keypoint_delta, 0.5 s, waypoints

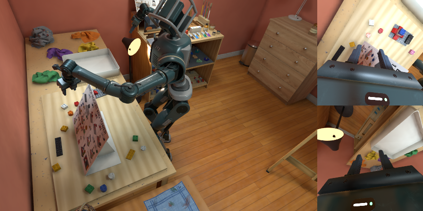R -162 749 1601, -47 88 10, -22 0 -98, 50. L -441 776 857, -28 93 24, 66 0 75, 50. Base. Camera 1037, 5 71 71, 100 -7 0

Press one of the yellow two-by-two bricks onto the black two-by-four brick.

R500500500 L505505467495498503497498502 B500500500
